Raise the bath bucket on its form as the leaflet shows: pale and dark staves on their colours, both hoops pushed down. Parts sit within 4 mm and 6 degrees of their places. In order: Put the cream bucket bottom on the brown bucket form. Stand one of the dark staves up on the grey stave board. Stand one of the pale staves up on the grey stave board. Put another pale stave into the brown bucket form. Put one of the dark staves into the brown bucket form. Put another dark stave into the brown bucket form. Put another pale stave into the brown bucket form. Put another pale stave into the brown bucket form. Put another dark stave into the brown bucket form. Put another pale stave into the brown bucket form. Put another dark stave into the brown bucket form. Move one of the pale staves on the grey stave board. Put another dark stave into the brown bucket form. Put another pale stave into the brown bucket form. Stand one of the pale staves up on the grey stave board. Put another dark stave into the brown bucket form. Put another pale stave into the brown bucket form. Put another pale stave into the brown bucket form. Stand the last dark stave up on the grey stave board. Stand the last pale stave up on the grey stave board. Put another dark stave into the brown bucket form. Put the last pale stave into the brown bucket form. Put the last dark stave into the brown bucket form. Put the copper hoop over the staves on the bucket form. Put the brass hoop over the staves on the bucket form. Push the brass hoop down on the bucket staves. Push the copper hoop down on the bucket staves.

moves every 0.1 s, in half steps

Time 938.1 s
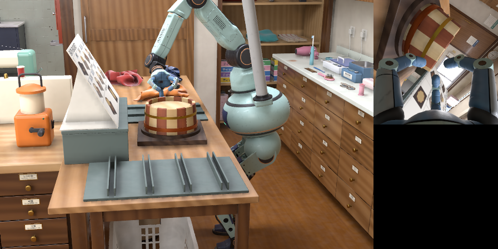C518 R477623749521534408507406467037t500471632i522512630m478513631e507531833

Rt500499500i504503502m496502502
Ri503502502
hold
hold
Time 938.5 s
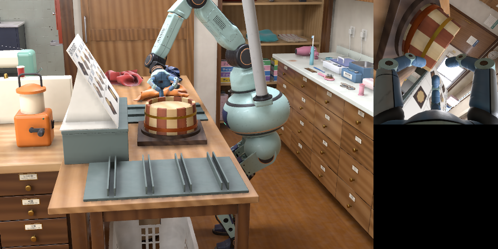C518 R477623749521534408507406467043t500470632i526515632m474515633e507531833

hold
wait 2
R495506497496496499500
R489514494489490498500
R482524491481486496500
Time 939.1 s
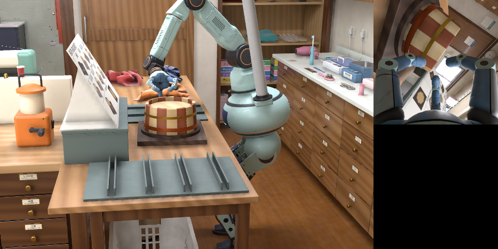C518 R476624748524530408507405471043t500470632i526515633m474515633e504534832

R480530490476482492500
R480532490476482492500
R484528489478484492500
R493522485485488495500
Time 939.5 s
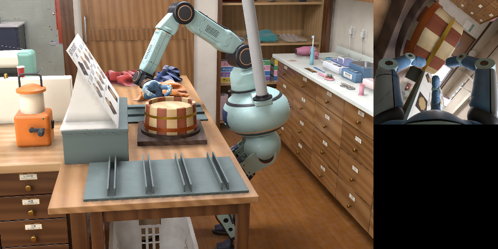C518 R472630746537513408505401488043t500470632i526515633m474515633e492550827

R501514484491494498500
R506506487
R504502491
R503502495
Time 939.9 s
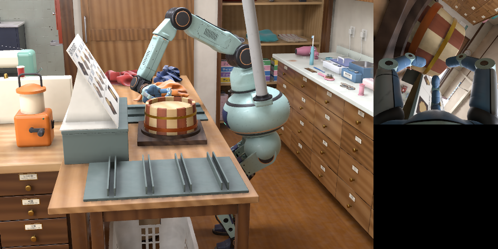C518 R473632743540509409504400492043t500470632i526515633m474515633e490554825

R500502498
hold
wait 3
R502500498
R501500496
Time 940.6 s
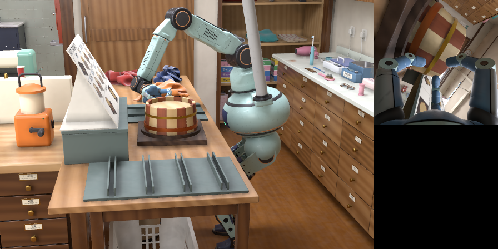C518 R473632743540509409504400492043t500470632i526515633m474515633e490554824

R501500496
R501500496
R503500495
hold
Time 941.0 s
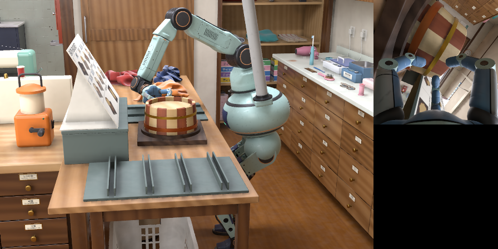C518 R473632742540509409504400492043t500470632i526515633m474515633e490554824

R502500498
R501500496
R503500495
R503500495
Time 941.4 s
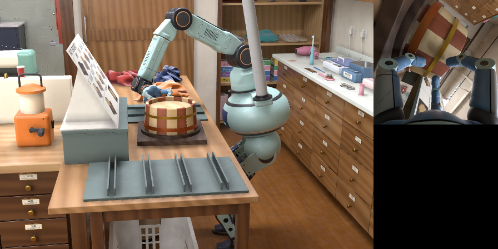C518 R474632741540509409504400492043t500470632i526515633m474515633e490554824

R501498496
R501500496
R501500496
R501500496
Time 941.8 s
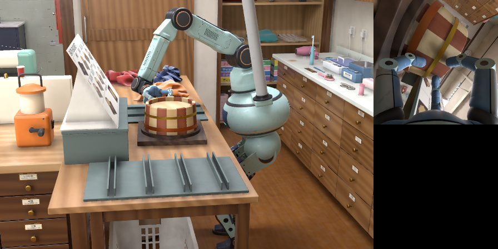C518 R474632740540509409504400492043t500470632i526515633m474515633e491554823

R501500496
R502500498
R500500500
hold
hold
Rt500499501
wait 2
R502496498
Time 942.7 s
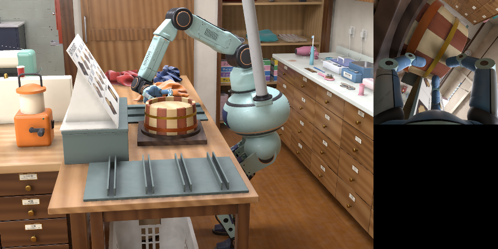C518 R474632740540509409504400492044t500470633i526515633m474515633e491554823

R502494498
R501492496
R501490496
R503490495
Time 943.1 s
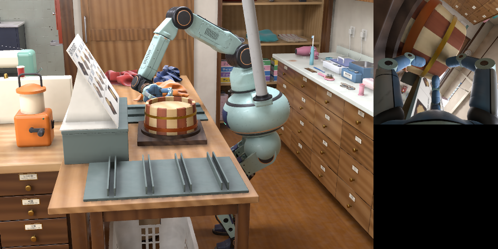C518 R474630740540509409504400492044t500469632i526515633m474515633e491553823

R503492495
R501494496
R501496496i498499499m502499499
Rt500502500i495497498m505497498
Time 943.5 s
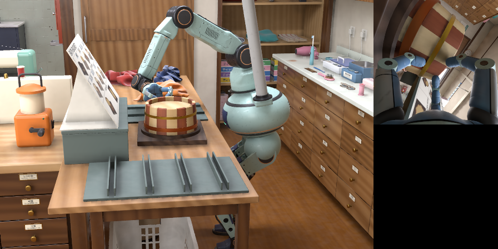C518 R474629740540509409504400491043t500469632i525515632m475514632e492552823

Rt500504499i493496497m507496497
Rt500501501i502501501m498501501
R501498496t500499501
R501496496
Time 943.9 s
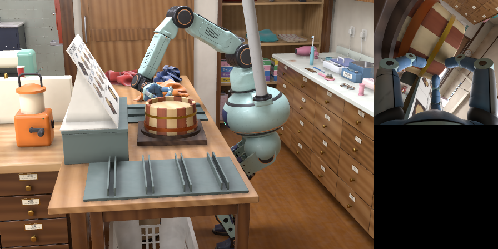C518 R474629739540509409504400492041t500471632i525514632m476514632e492552823

R501494496m497502501
R501494496t500499502
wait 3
R503498495
R503496495
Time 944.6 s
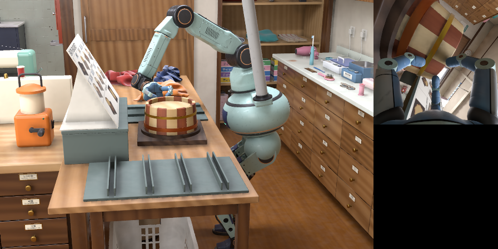C518 R474628740540510409504400491045t500469633i526515633m474515633e492551824

R503494493t500501501
R503494493
hold
Rt500503501
Rt500504500
hold
Rt500505500
R503494493
Rt500505500
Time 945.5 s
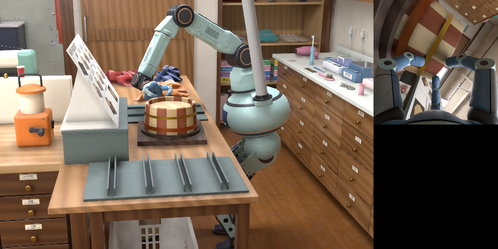C518 R474628740540510409504400491046t500468633i526515633m474515633e492551824

R503492493t500506500
hold
R503492493t500507499
hold
Rt500508499
Rt500509498
hold
R505492493t500510498
R503490493
R503488493
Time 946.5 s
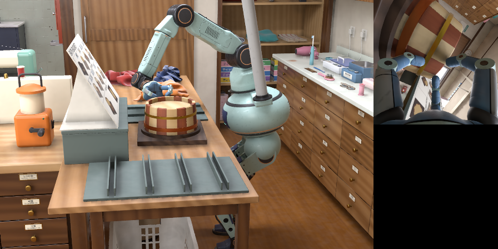C518 R474627740540510409504401491045t500468634i526515633m474515633e493550824

Rt500510497
Rt500511497
Rt500511496
hold
R503490495t500511496
Rt500512496
R503494495
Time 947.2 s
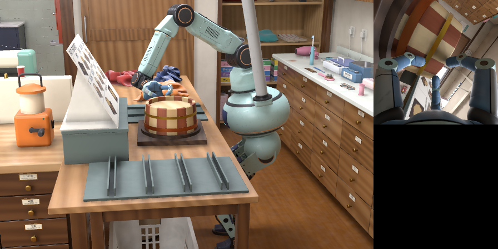C518 R474627740540510409504400491045t500469634i526515633m474515633e493550824

R503498495t500512495
R504500497
R502500498
R500500498
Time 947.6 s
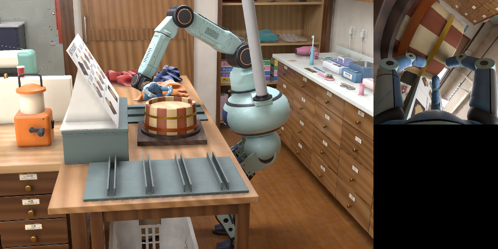C518 R474629740540510409504400491043t500472632i526515633m474515633e492551824

R498500502
R497498507t500508496
R496498511t500507496
R493498516t500506496
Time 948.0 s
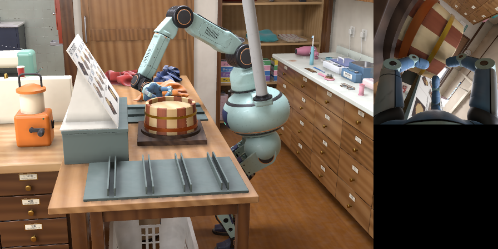C518 R473629741540509409504400492038t500478629i526515633m474515633e492552824

R495498515t500498500
R497498507t500492503
R498500502t500492503
Rt500495502
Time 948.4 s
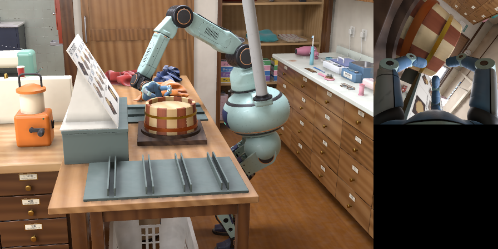C518 R473628743540509409504400492043t500472632i526515633m474515633e491551825

hold
Rt500496502i505503503m496502503
Rt500493506i506504506m494503506
Rt500494505m495503505
